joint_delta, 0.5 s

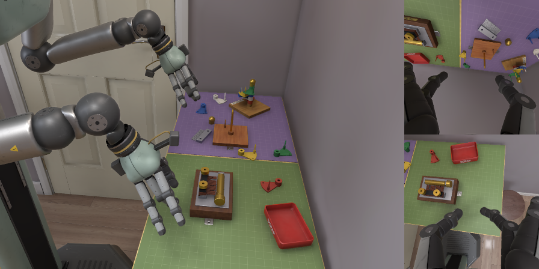R joints -25 14 -14 131 4 -71 101, 422 -182 177, 54 6 -84, 10 -100 -1, 33, tips 0 -27 145, 23 103 129, 0 24 147, -23 100 132. L joints -20 3 1 133 -17 -78 -72, 457 226 223, 57 -1 -82, 0 100 -1, 92, tips 0 56 145, 23 -102 129, 0 -54 147, -23 -102 129. Torso joints 924. Base. Camera 473 -687 666, 1 83 -56, 100 0 3

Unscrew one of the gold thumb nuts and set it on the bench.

R494501502504499503500500t500500500i500500500m500500500r500503497 L495506496505503501505501t500500500i500500500m500499500r500500500 B572556450
